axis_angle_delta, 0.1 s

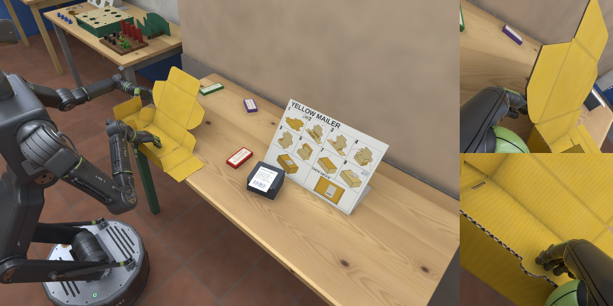R 408 -49 816, 2 -1 -100, 99 10 2, 92, tips 15 -6 124, 21 100 125, 4 100 125, -13 100 122, -28 100 105. L 555 170 900, -36 -91 -17, -93 35 12, 96, tips 15 12 123, 21 -106 124, 4 -106 126, -13 -107 121, -28 -104 102. Base. Camera -10 -1101 1808, 48 54 -69, 75 -66 0

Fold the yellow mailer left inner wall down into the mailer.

right position: -0.4 -0.2 -1.2; rotation: -0.12 0.99 0.04 2.9; gripper: 9.1; thumb: 0.0 0.0 0.0; index: 0.0 0.0 0.0; middle: 0.0 -0.1 0.2; ring: 0.0 -0.1 0.0; little: 0.0 0.1 0.0
left position: -0.5 -1.2 -0.4; rotation: 0.79 0.41 -0.47 5.4; thumb: -0.1 -0.1 0.0; index: 0.0 0.0 0.0; little: 0.0 0.0 0.0
base: 0.0 0.0 0.0
